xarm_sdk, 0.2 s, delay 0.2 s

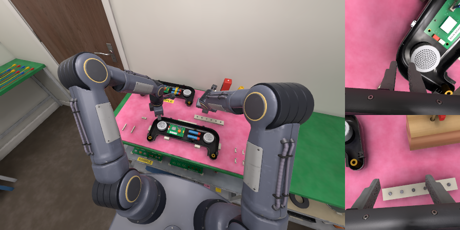R 596 -26 108, 53 -4 -85, -7 -100 0, 80. L 477 236 79, 0 0 -100, -88 -48 0, 20. Base. Camera 45 22 716, 58 17 -80, 29 -96 0
right.set_servo_cartesian([596.1, -26.2, 108.4, 179.7, -31.8, -4.2])
right.set_gripper_position(615)
left.set_servo_cartesian([476.5, 236.3, 78.6, -179.9, -0.1, -61.4])
left.set_gripper_position(152)
base.move(0.0, 0.0, 0.0)

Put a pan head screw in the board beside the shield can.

right.set_servo_cartesian([696.5, -0.8, 111.0, 179.6, -40.2, -0.8])
left.set_servo_cartesian([476.6, 237.1, 78.3, -179.9, 0.0, -61.4])
base.move(0.1, 0.0, 0.0)
